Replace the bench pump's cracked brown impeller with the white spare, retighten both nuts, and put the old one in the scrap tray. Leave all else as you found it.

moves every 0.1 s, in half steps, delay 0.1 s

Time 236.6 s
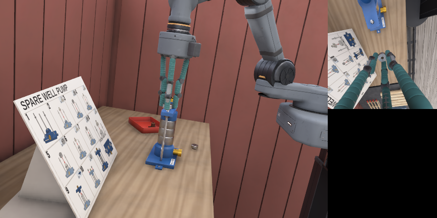C513 R507538453500600499590500543028e560450477

R503462560501466498500
R504474572501466498500
R504488576500468500500
R505500574500472500500
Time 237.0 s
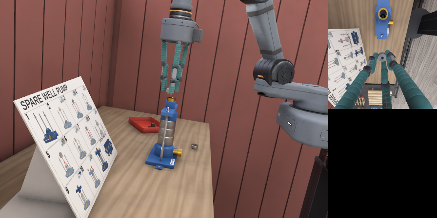C513 R508530467500600500575500566028e564447486

R504512554502480501500
R501518530502488501500
R499514511
R499508502
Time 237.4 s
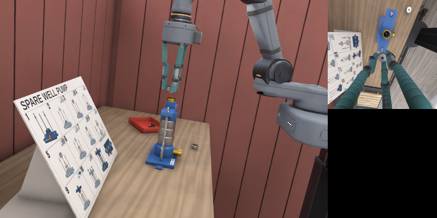C513 R508533478500600500566500575028e565447491

hold
hold
R501500498
hold
R500504500
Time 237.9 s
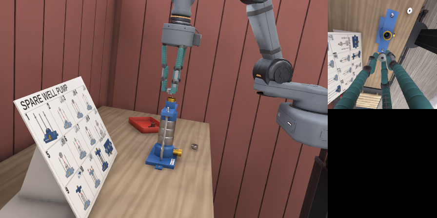C513 R508534477500600500566500575028e565447491

R500518500
R500534500
R500542500
R499542502
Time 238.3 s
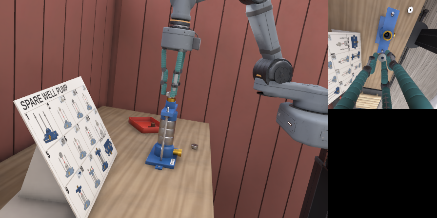C513 R508539477500600500566500575028e563448491

R500530500
R502518501
R500510500
R500508500
